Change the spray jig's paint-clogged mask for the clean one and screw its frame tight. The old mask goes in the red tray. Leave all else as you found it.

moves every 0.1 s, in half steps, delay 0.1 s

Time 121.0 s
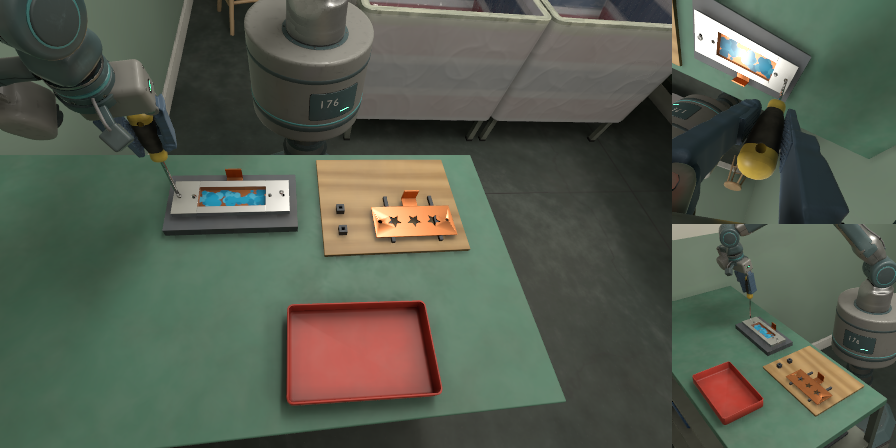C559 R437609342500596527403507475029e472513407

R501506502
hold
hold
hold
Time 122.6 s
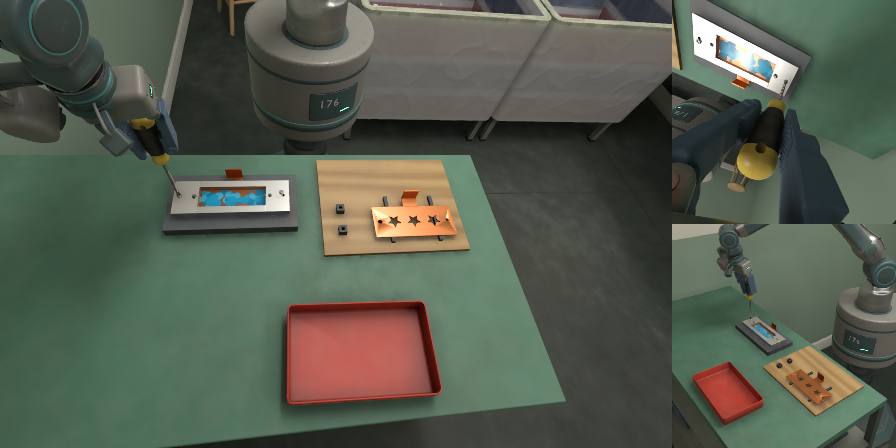C559 R437610342500596527403507476029e472513406

R513504491498402499500
R517504490498384499500
R516504494500382497500
R516504499499382496500
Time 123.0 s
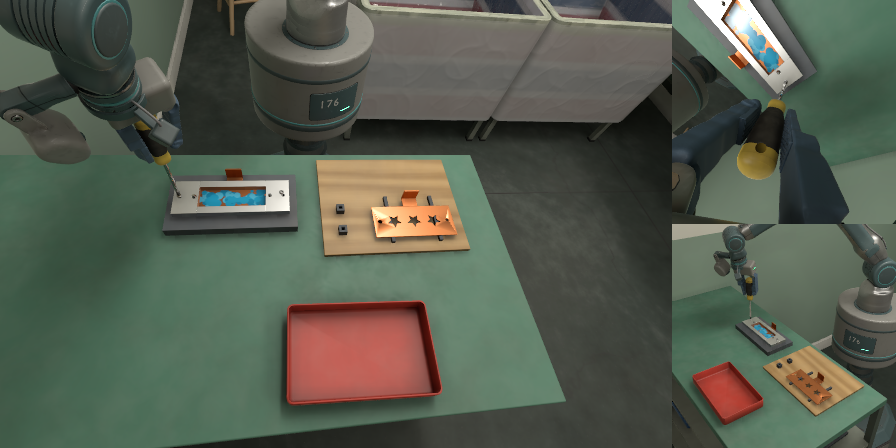C559 R439610341485596523431506428029e478510408

R514504504500382496500
R514504506501382496500
R513504509500382496500
R513504512501386496500
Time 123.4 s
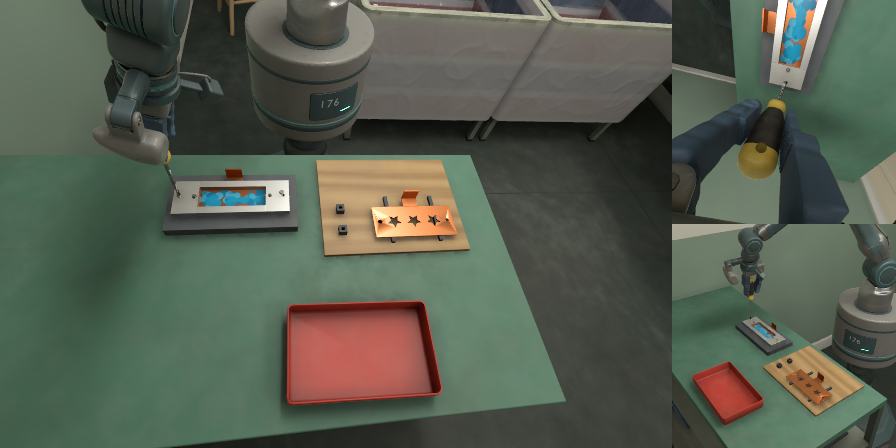C559 R442610340473596503512507401029e484501417

R510504514501392498500
R508504514501400498500
R505504515501408499500
R502504513503412500500
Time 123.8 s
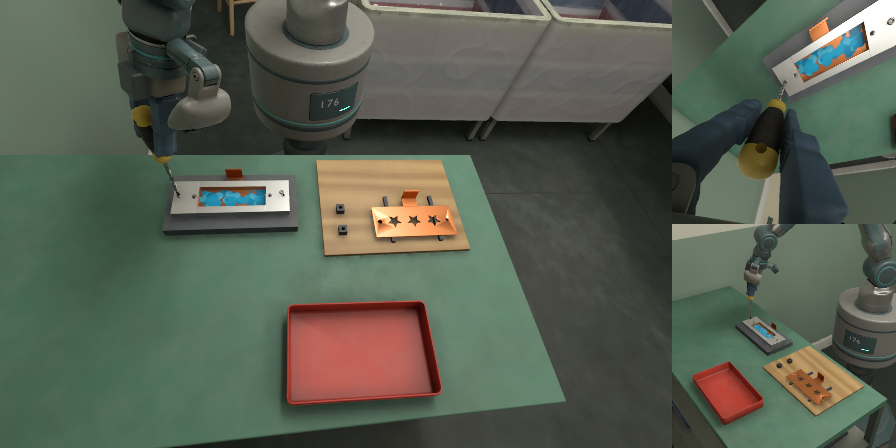C559 R444610342479596482580506440029e484495428

R500504513503412501500
R498504515502412501500
R496504515502412500500
R494504514502408502500
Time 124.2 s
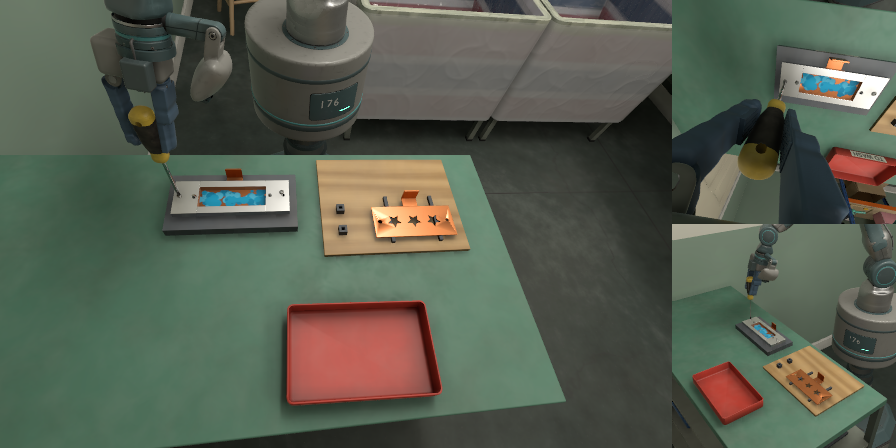C559 R444610345495596474600506502029e481494432

R491504513502406502500
R489504511499398502500
R488504509499388502500
R485504505499382501500
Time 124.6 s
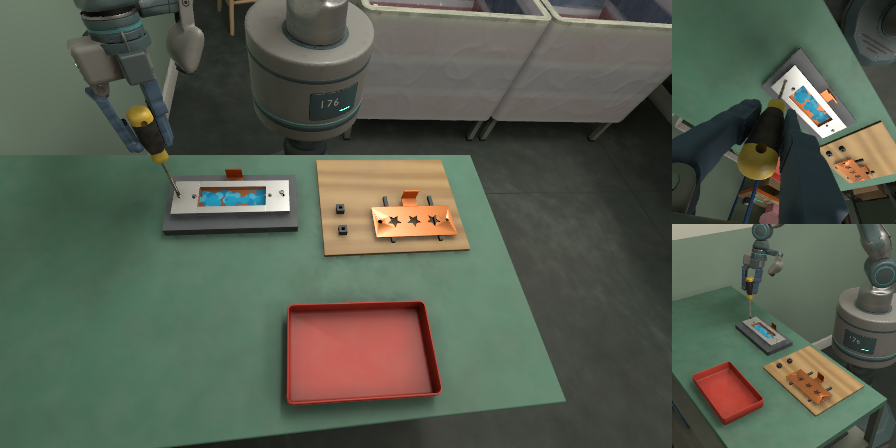C559 R442610347514596477574506567029e475496430

R487504502498382504500
R489504500497382503500
R492502501496388501500
R496502502498426500500
